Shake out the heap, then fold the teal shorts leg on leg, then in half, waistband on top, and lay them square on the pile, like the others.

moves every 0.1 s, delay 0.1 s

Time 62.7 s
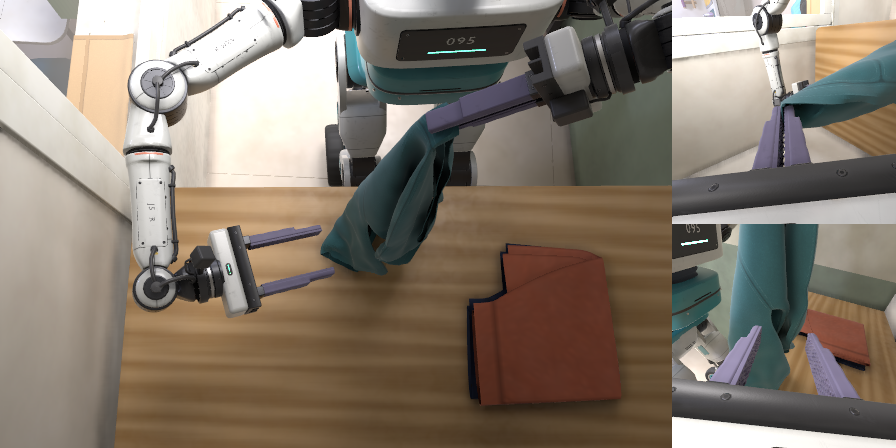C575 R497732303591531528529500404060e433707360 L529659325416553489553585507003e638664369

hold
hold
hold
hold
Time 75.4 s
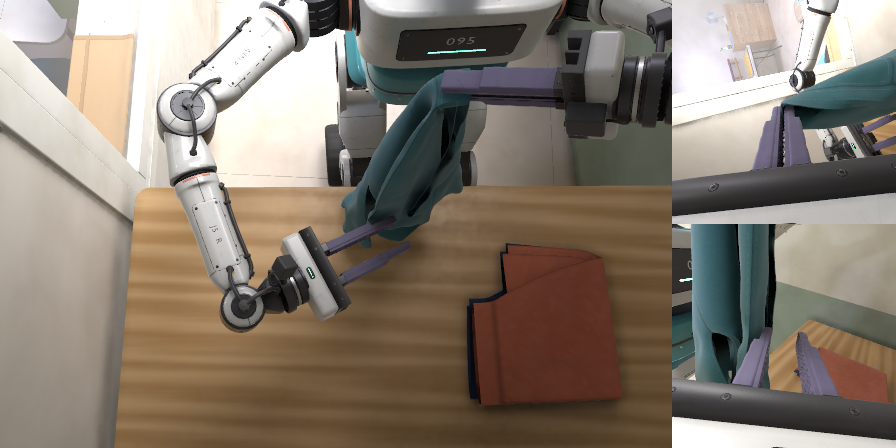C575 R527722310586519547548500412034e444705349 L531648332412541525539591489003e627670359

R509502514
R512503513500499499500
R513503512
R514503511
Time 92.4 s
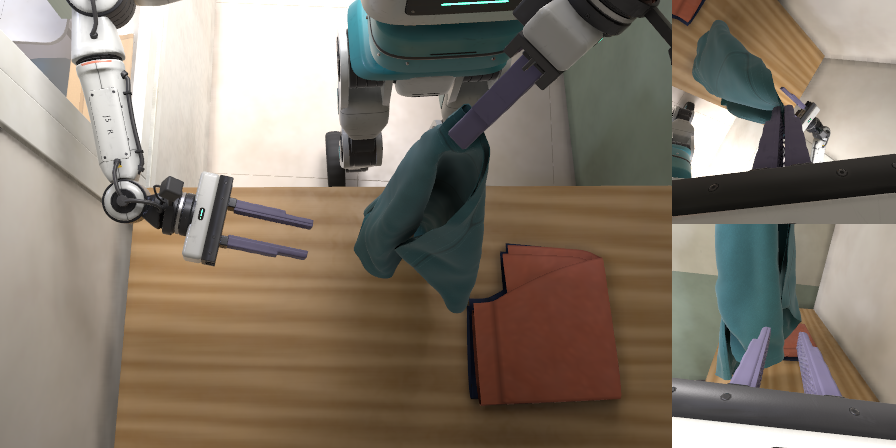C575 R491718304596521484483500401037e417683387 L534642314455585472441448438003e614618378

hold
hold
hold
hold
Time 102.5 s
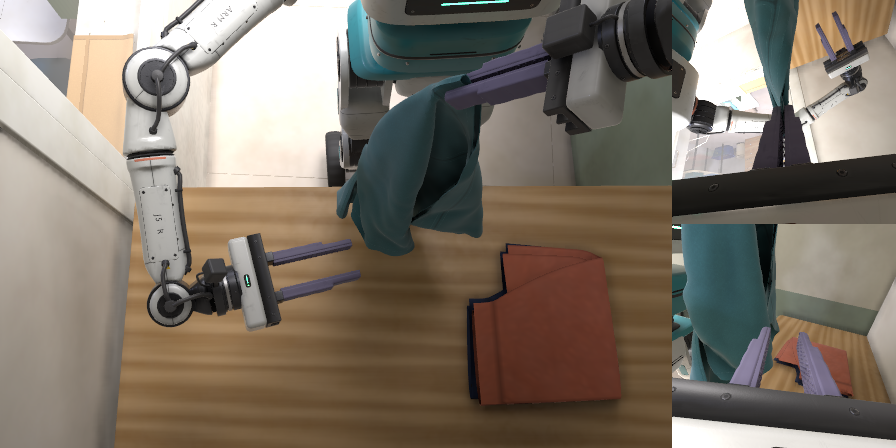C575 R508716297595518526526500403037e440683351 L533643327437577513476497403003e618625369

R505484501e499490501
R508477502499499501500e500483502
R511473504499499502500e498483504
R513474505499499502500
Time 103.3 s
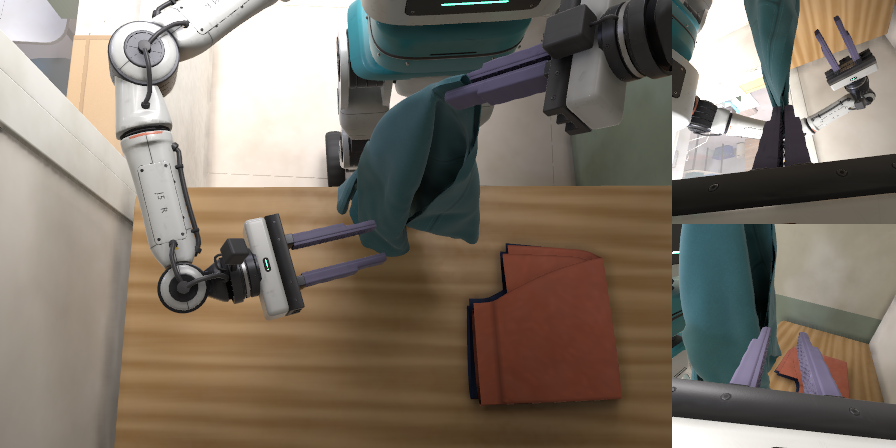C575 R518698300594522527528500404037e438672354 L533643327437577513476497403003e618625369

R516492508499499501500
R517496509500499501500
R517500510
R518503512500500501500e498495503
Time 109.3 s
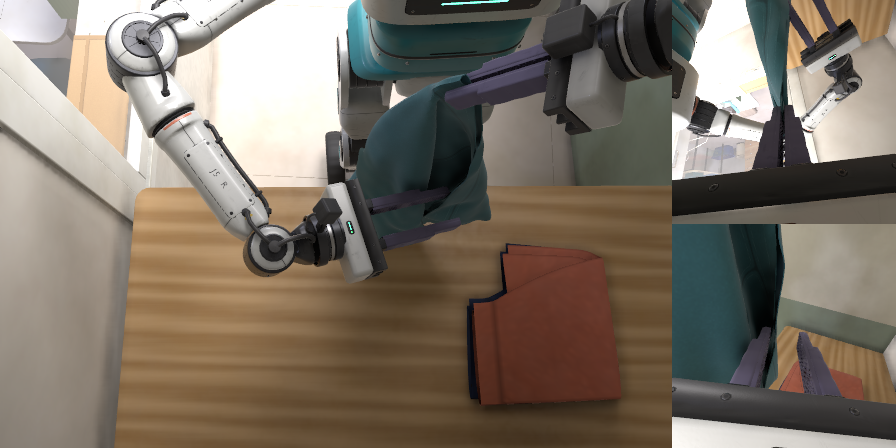C575 R543701312593524529529500404037e439669354 L533643327437577513476497403003e618625369

R502500501500496500503
R504501503500493500500
R504502503500492500505
R503503503500492500500
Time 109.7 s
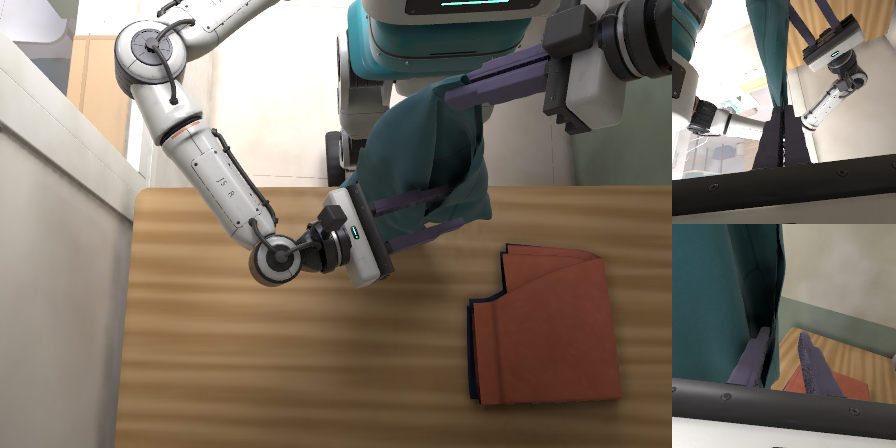C575 R544701313590524536537501407042e442670352 L533643327437577513476497403003e618625369

R501504503500493500500
R500506502
R501508501
R500510500
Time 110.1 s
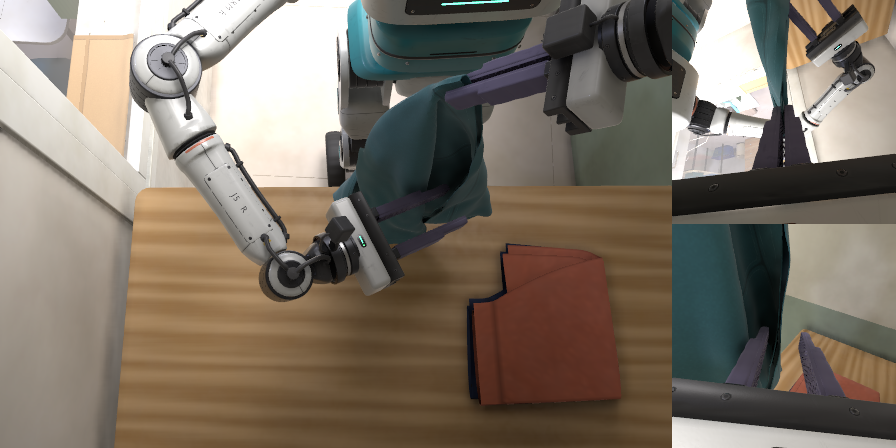C575 R544704314587524542544501410042e446672347 L533643327437577513476497403003e618625369

R500513500
R500516500
R500518500e503504497
R500519500499499500500
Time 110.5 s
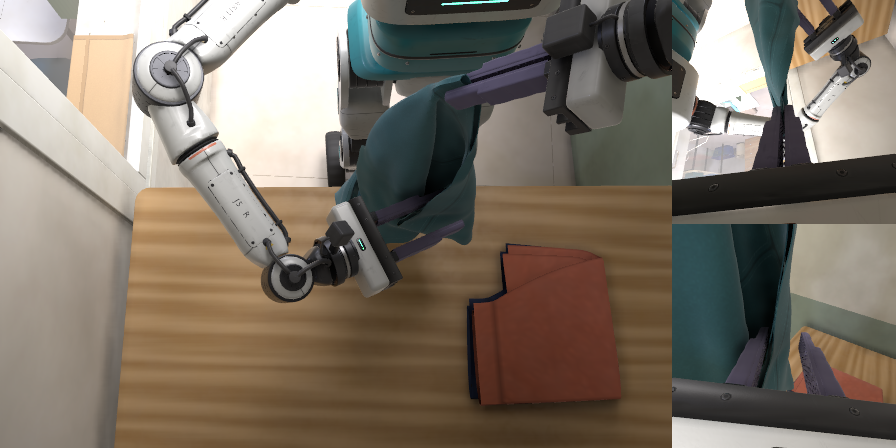C575 R544711314587524542544501410042e447674347 L533643327437577513476497403003e618625369

R500520500
R500518501500500500500
R500513501
R500507500
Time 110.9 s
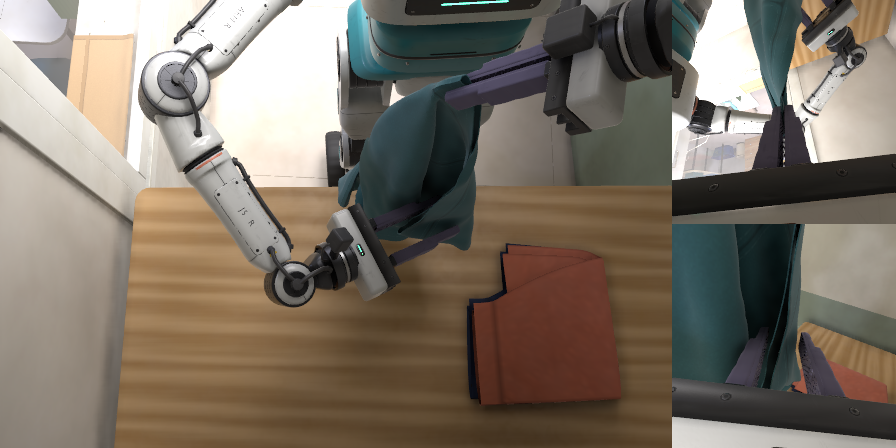C575 R544718314587524543544500410042e448678346 L533643327437577513476497403003e618625369

R500502500
hold
R500500500
hold
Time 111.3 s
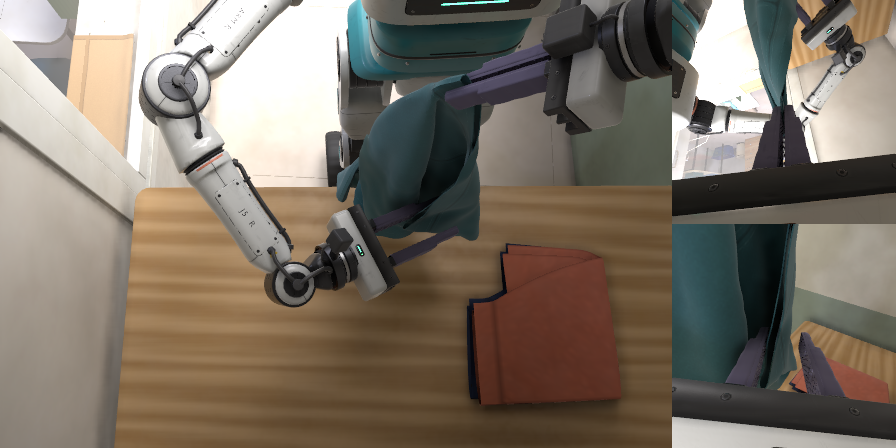C575 R544719314587524543544500410042e448678346 L533643327437577513476497403003e618625369

hold
hold
hold
hold
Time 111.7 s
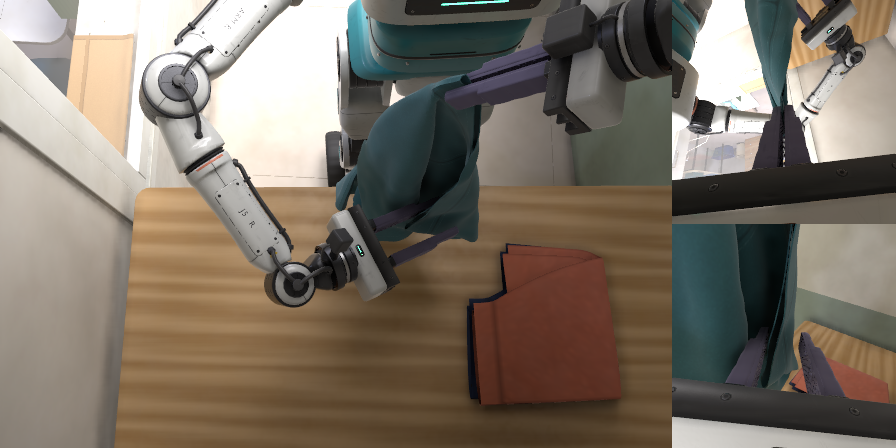C575 R544719314587524543544500410042e448678345 L533643327437577513476497403003e618625369

hold
hold
hold
hold
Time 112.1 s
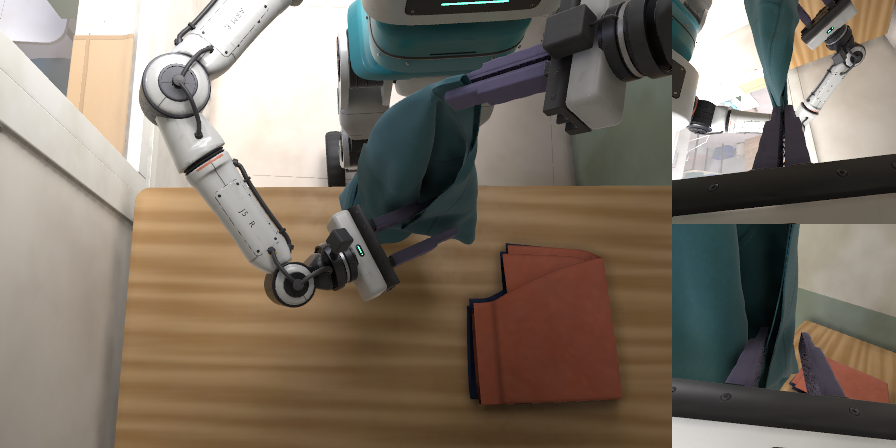C575 R544719314587524543544500410042e448678345 L533643327437577513476497403003e618625369

hold
hold
hold
hold
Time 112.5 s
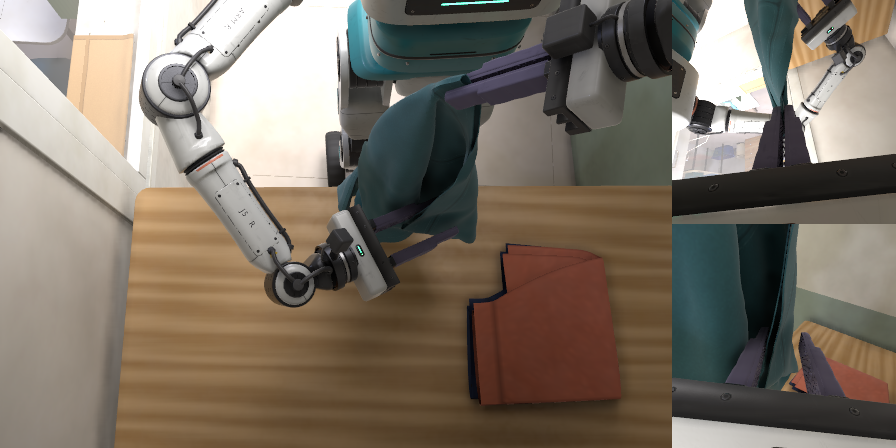C575 R544719314587524543544500410042e448678345 L533643327437577513476497403003e618625369

hold
hold
hold
hold
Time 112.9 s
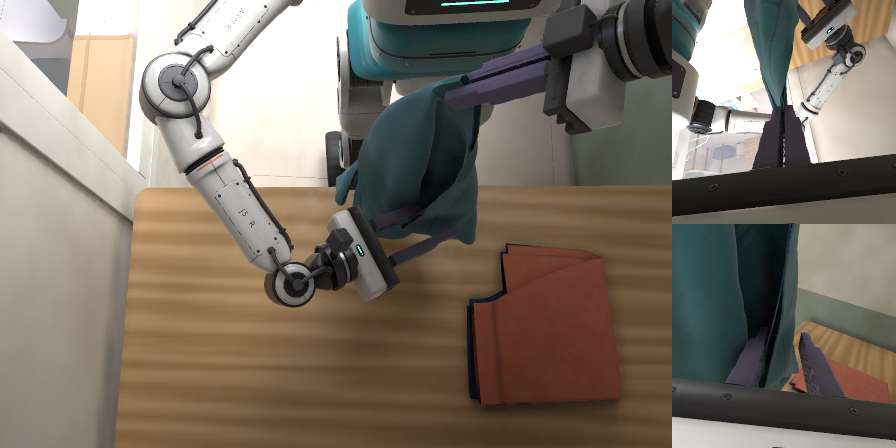C575 R544719314587524543544500410042e448678345 L533643327437577513476497403003e618625369

hold
hold
hold
hold
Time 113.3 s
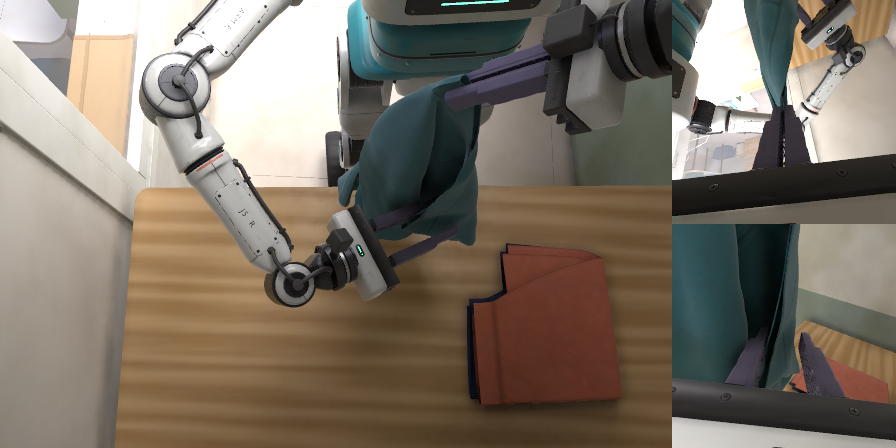C575 R544719314587524543544500410042e448678345 L533643327437577513476497403003e618625369

hold
hold
hold
hold
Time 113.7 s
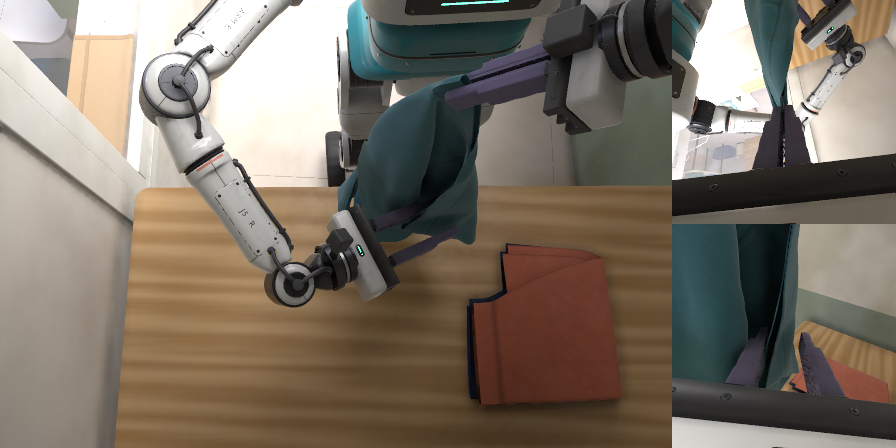C575 R544719314587524543544500410042e448678345 L533643327437577513476497403003e618625369

hold
hold
hold
hold
hold
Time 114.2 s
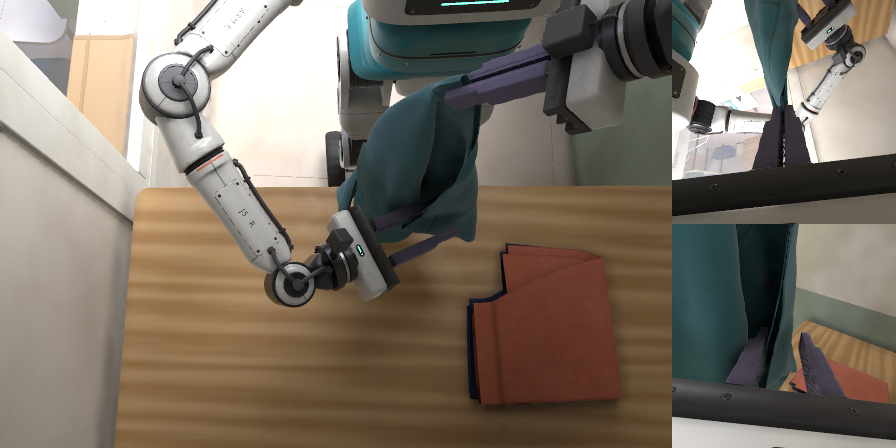C575 R544719314587524543544500410042e448678345 L533643327437577513476497403003e618625369

hold
hold
hold
hold
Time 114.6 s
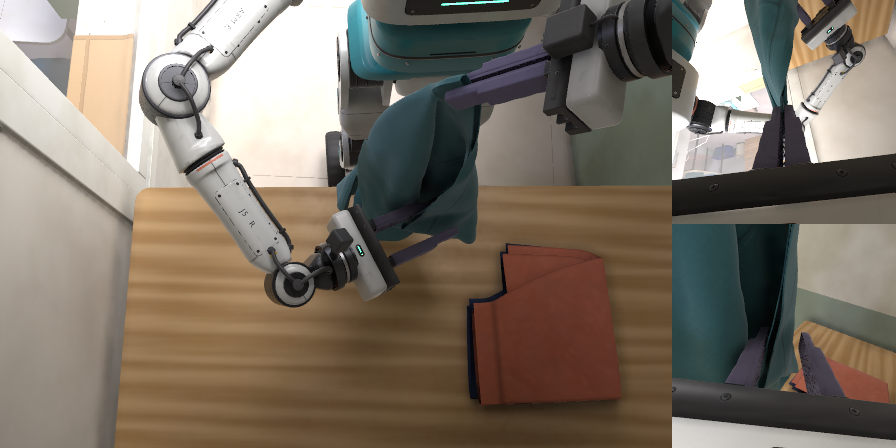C575 R544719314587524543544500410042e448678345 L533643327437577513476497403003e618625369

hold
hold
hold
hold
hold
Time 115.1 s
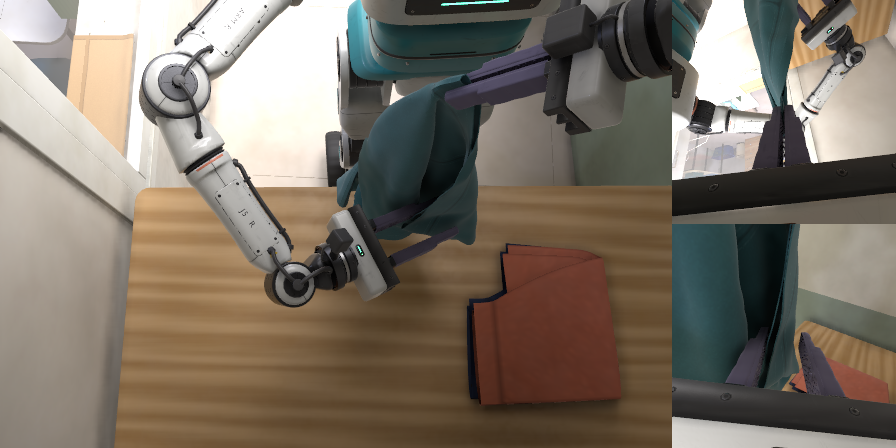C575 R544719314587524543544500410042e448678345 L533643327437577513476497403003e618625369

hold
hold
hold
hold
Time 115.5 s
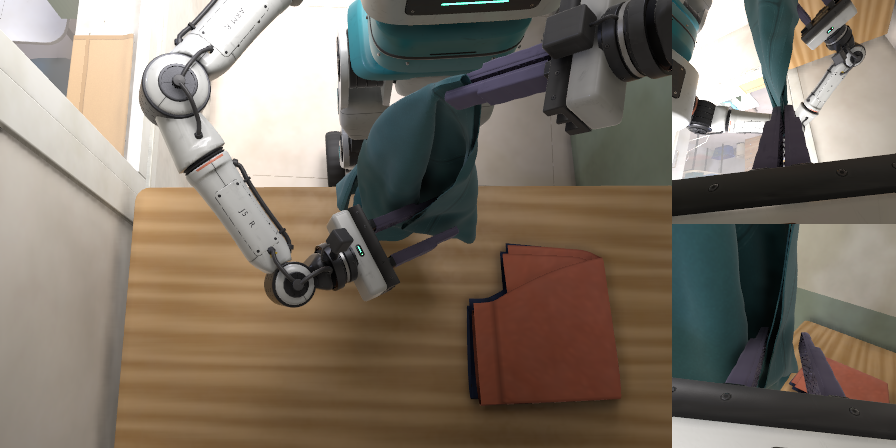C575 R544719314587524543544500410042e448678345 L533643327437577513476497403003e618625369

hold
hold
hold
hold
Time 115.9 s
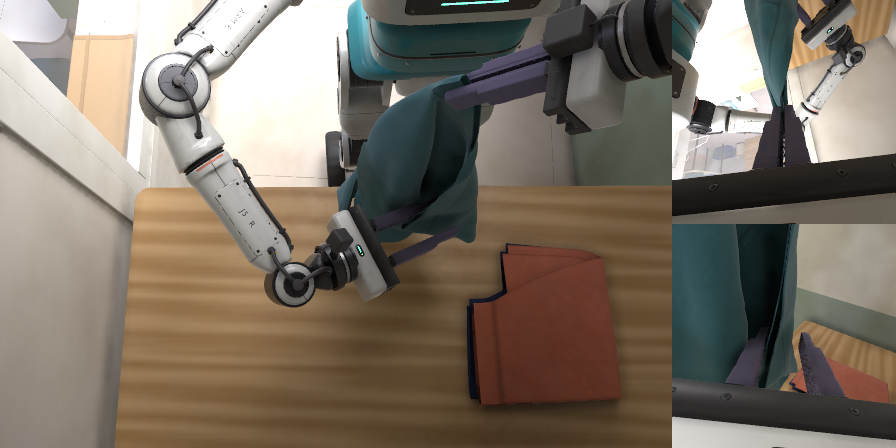C575 R544719314587524543544500410042e448678345 L533643327437577513476497403003e618625369

R497501499
R493503497
R491504495
R490504495500500500488
R491503496
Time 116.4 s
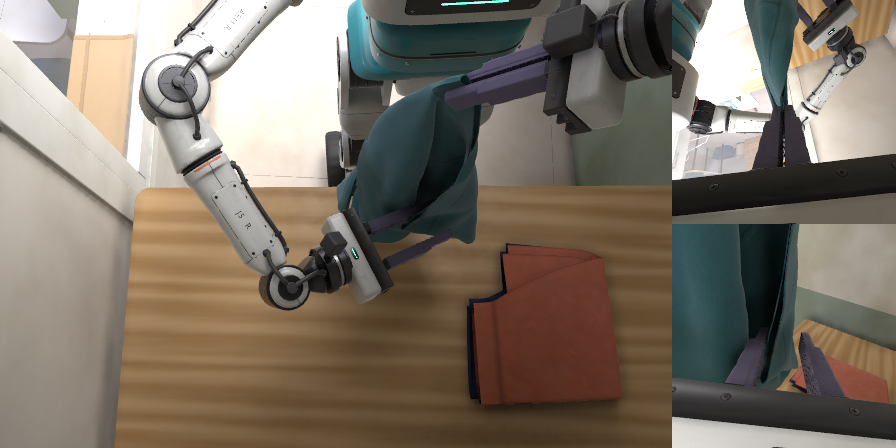C575 R541720312587524543544500410042e447679346 L532643327437577513476497403003e618625369

R493502497
hold
hold
R500500500500500500490
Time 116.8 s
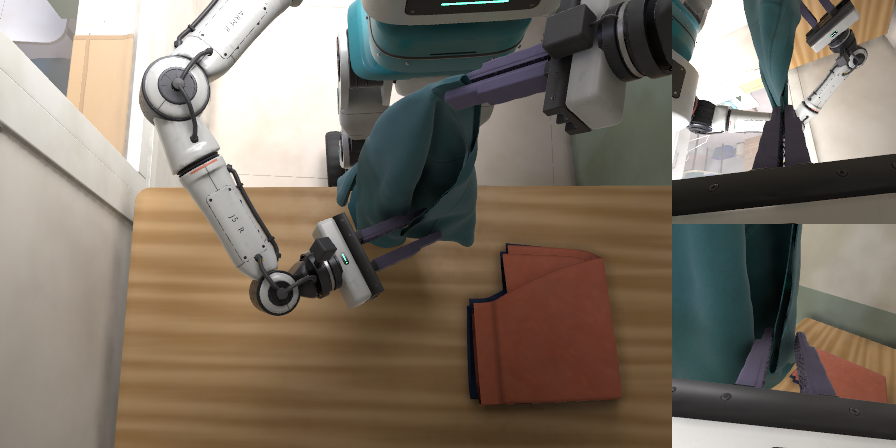C575 R539721311587524543544500410030e447680346 L532643327437577513476497403003e618625369

hold
R500500500500500500497
hold
R500500500500500500492
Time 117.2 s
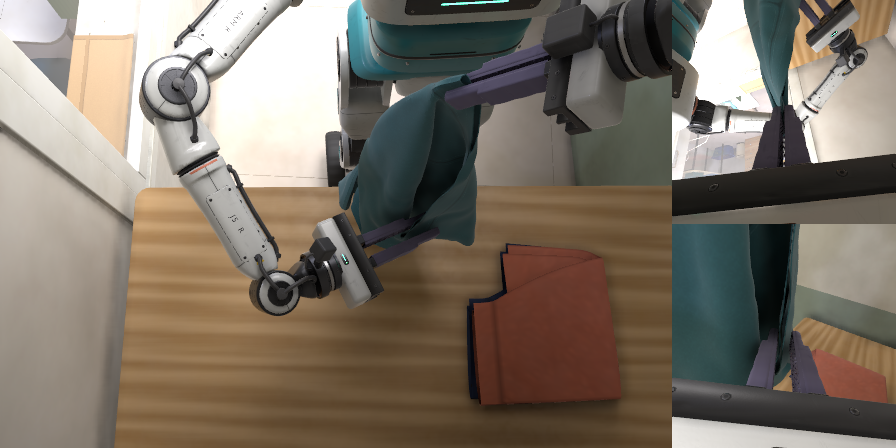C575 R539721311587524543544500410017e447680346 L533643327437577513476497403003e618625369

hold
R500500500500500500497
hold
hold
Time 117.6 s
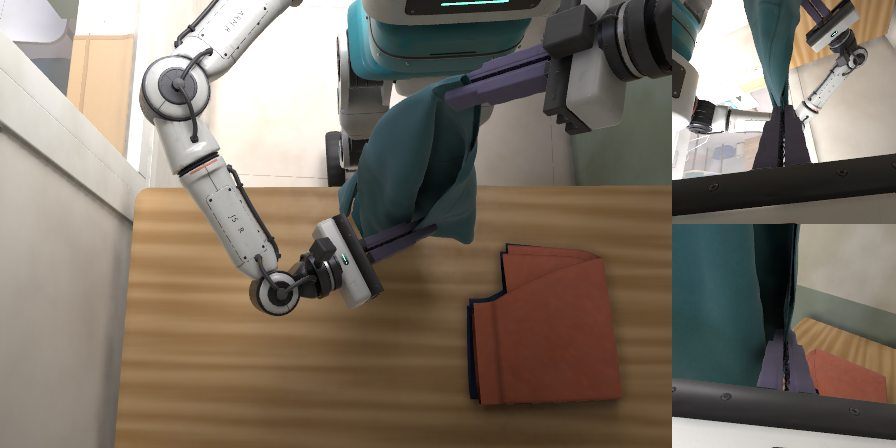C575 R539721311587524543544500410004e447680346 L533643327437577513476497403003e618625369

hold
hold
R500500500500500500490
hold
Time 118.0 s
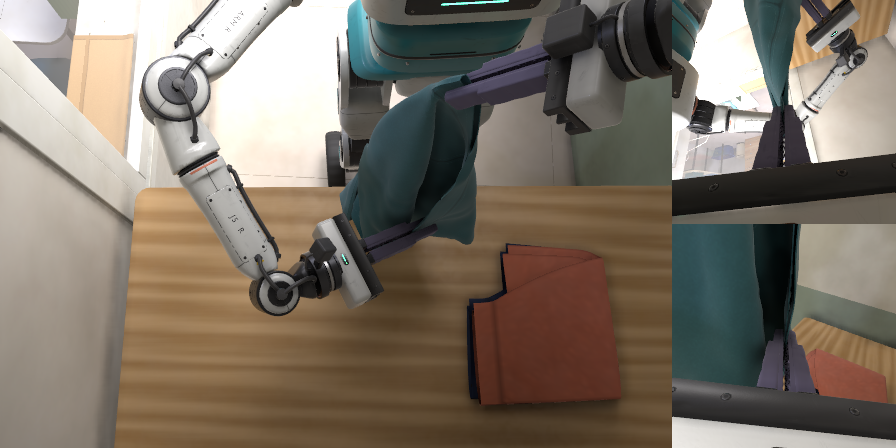C575 R539721311587524543544500410003e447680346 L533643327437577513476497403003e618625369

hold
hold
hold
hold
